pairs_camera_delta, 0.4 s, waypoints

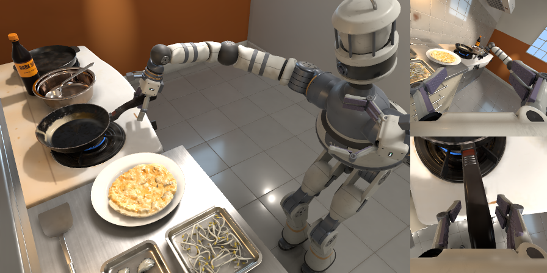R -244 -96 1152, -42 76 50, -29 -63 72, 73. L 306 -29 730, -88 -26 40, 40 -85 34, 120. Camera 737, 0 -74 -67

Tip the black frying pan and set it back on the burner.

R: position x=+35 y=-71 z=-45 rotation rx=-1.6 ry=-3.8 rz=+3.5 | L: position x=+0 y=+0 z=+0
